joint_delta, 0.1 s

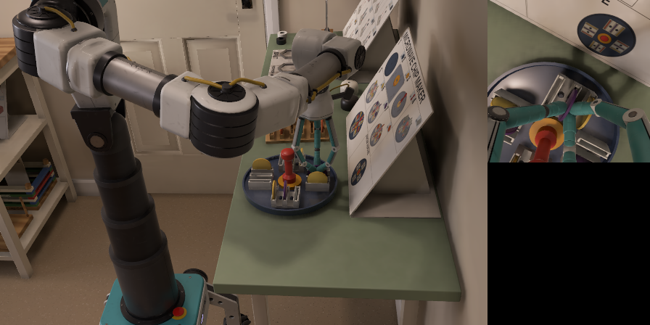R joints 79 32 -89 93 -100 85 -24, 504 -58 921, 0 0 -100, -8 -100 0, 2, tips 0 -9 200, 5 4 199, -5 4 200. Torso joints 430. Base. Camera 498 -1119 1680, -12 81 -57, 99 9 -9

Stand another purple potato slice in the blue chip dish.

R500500500500500500500501t500499500i501500501m499500501
